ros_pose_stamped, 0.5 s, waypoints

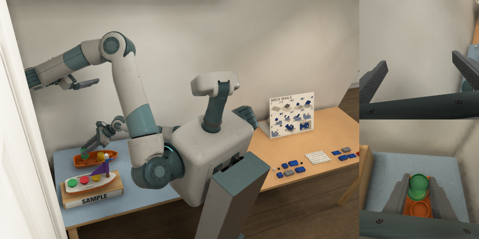R 709 202 123, 31 68 -67, 91 -42 0, 37. L 668 161 640, 31 -91 -27, -90 -18 -41, 128. Camera -400 642 1317, 54 -56 -63, -65 -75 11
right_pose: {position: {x: 0.7093, y: 0.2022, z: 0.1228}, orientation: {x: -0.771, y: -0.489, z: -0.344, w: 0.220}}
right_gripper: {position: 0.0366}
left_pose: {position: {x: 0.6679, y: 0.1613, z: 0.6397}, orientation: {x: 0.531, y: -0.596, z: 0.554, w: 0.237}}
left_gripper: {position: 0.1280}

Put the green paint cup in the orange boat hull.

right_pose: {position: {x: 0.7305, y: 0.2260, z: 0.0758}, orientation: {x: -0.768, y: -0.492, z: -0.347, w: 0.218}}
right_gripper: {position: 0.0256}
left_pose: {position: {x: 0.6679, y: 0.1619, z: 0.6397}, orientation: {x: 0.531, y: -0.596, z: 0.554, w: 0.237}}
